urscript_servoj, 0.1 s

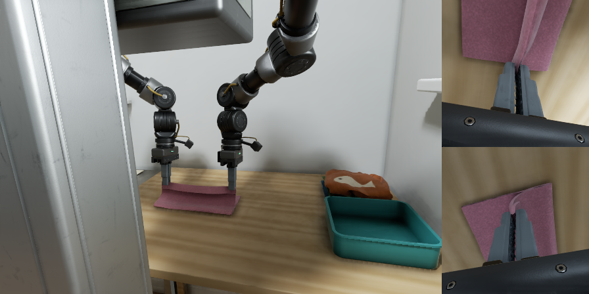R joints 65 -1 -108 58 -67 -5 61, 468 -46 71, -15 0 -99, -99 0 15, 4. L joints 70 18 -117 76 -58 -3 -121, 468 193 71, -15 0 -99, -99 0 15, 4. Torso joints 946. Base. Camera -274 -242 388, 93 29 -24, 28 -96 -5
servoj([1.1365, -0.0189, -1.8808, 1.0178, -1.1699, -0.0857, 1.0666]) # right
rq_move(246) # right
servoj([1.2294, 0.3154, -2.0450, 1.3200, -1.0112, -0.0500, -2.1078]) # left
rq_move(246) # left
set_torso([0.946])
set_base([0.000, 0.000, 0.0000])

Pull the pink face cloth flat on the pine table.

servoj([1.1209, -0.0569, -1.9037, 0.9001, -1.1535, -0.0370, 1.0002]) # right
rq_move(248) # right
servoj([1.2113, 0.2782, -2.0575, 1.2221, -1.0063, -0.0027, -2.1508]) # left
rq_move(249) # left
set_base([0.000, 0.000, 0.0003])
